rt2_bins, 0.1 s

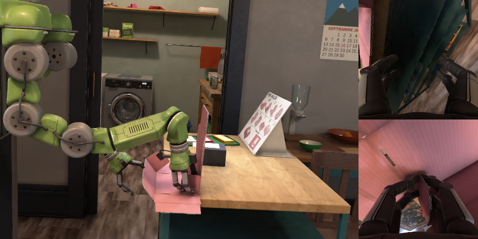R 577 -92 869, 24 17 -96, 42 87 26, 0, tips 18 -3 145, 18 9 148, -18 8 147, -18 -4 143. L 403 186 785, 70 3 -72, -67 -32 -67, 85, tips 18 51 147, 18 -50 146, -18 -50 147, -18 50 147. Base. Camera 459 -1463 1364, 5 98 -18, 100 -4 6

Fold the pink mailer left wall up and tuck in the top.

0 128 128 128 128 128 128 255 128 128 128 128 128 128 128 128 128 128 128 128 135 128 127 128 128 128 82 128 128 128 128 128 128 128 128 128 128 128 128 128 128 128
